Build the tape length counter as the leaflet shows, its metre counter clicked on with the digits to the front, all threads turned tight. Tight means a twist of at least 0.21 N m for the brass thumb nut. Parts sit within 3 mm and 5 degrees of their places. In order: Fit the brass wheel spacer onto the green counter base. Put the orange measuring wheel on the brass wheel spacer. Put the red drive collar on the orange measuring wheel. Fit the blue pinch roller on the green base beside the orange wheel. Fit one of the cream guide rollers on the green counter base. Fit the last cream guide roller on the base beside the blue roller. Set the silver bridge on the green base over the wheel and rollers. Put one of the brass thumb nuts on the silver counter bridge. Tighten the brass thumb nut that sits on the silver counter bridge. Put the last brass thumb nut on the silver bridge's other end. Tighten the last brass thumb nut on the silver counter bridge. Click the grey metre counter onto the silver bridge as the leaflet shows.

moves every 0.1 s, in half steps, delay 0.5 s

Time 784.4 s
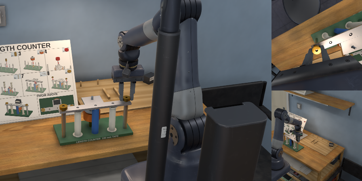C528 R505708618500600500402500480028e539600559

R500498500500610500500
R500498500500612500500
R500498500500610500500
R500498500500610500500
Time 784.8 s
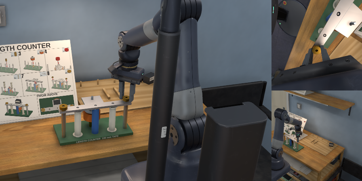C528 R505708618500600500413500549028e539600559

R500498500500612500500
R500498500500610500500
R500498502500610500500
R500498502500610500500
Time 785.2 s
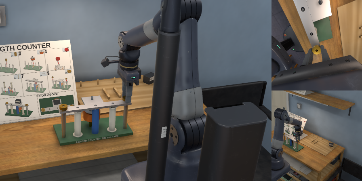C528 R505708618499600500478500598028e539600558

R500498502500610500500
R500498502500610500500
R500498502500612500500
R502498502500610500500
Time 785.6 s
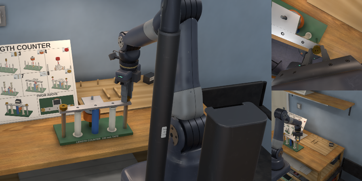C528 R505708618499600500556500583028e539600558

R502498502500610500500
R502498502500612500500
R502498502500610500500
R502498502500610500500
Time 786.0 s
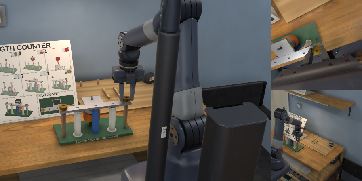C528 R505708618500600500599500515028e539600558

R502498500500612500500
R502498500500610500500
R502498500500612500500
R502498500500610500500
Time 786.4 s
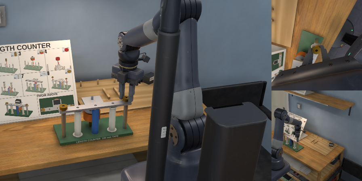C528 R505708618500600500578501437028e539600558

R502496500500610500500
R502496500500602500500
R502496500500566500500
R502496498500524500500
